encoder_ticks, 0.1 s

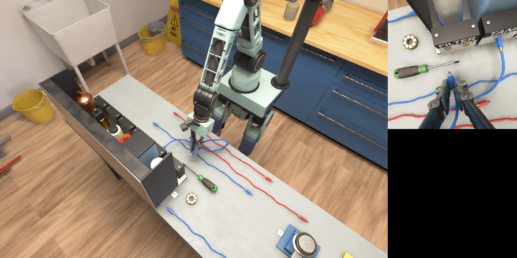R joints 0 18 4 137 -6 11 7, 426 25 107, 26 2 -96, 4 -100 -1, 12. Torso joints 430. Base. Camera 791 365 976, -42 -39 -82, -66 75 -2
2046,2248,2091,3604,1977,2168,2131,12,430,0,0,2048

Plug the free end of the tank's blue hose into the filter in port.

2000,2317,2043,3571,1967,2134,2172,0,430,0,0,2048
